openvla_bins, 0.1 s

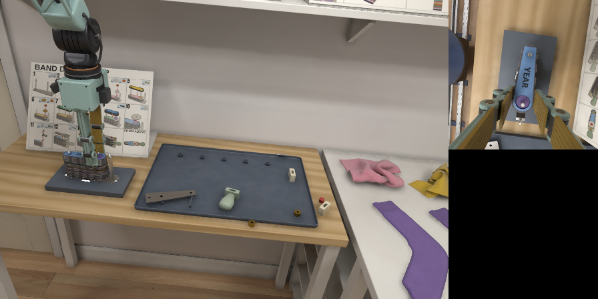R -380 11 968, -8 85 51, 7 -51 86, 41. Base. Camera 644, 8 -85 -52

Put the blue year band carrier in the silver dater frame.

128 129 128 128 128 128 44 128 128 128
